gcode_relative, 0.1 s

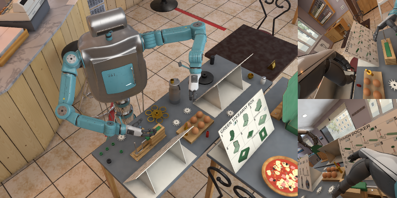R 464 63 181, -36 87 -34, 92 39 1, 96, tips 15 -12 123, 21 106 124, 4 106 126. L 466 335 316, 0 0 -100, -91 41 0, 24, tips 15 -28 123, 21 -66 125, 4 -68 125. Base. Camera 1440 -176 1486, -66 18 -73, 33 94 -7

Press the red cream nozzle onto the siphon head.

T2 G91 G1 X3.1 Y21.0 Z-10.0 A0.1 B0.1 C8.3 S30.0
